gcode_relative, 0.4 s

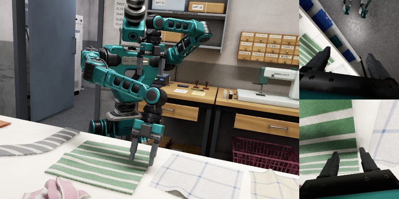R 648 -218 32, 18 -26 -95, 68 73 -7, 54. L 344 -45 271, 0 0 -100, 0 100 0, 94. Camera 1317 -586 415, -85 48 -23, 47 88 9

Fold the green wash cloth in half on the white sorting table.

T1 G91 G1 X-0.1 Y0.3 Z-16.8
